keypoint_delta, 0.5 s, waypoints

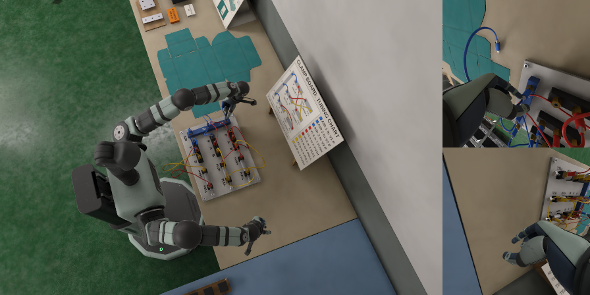R 134 1467 160, 73 67 -14, -43 60 67, 13, tips 13 22 105, 13 58 106, 5 36 62, -8 34 56. L -34 1516 716, -33 66 -67, 27 -61 -74, 9, tips 13 -22 104, 14 -48 103, 5 -37 62, -8 -34 56. Base. Camera 2408, -4 94 34, 100 4 0

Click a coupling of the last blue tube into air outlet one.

R501500501502498496498503502t500500500i499500500m500500499r500501500 L500514497503489488494509512t500500500i497467503m500500500r500500500 B500500500
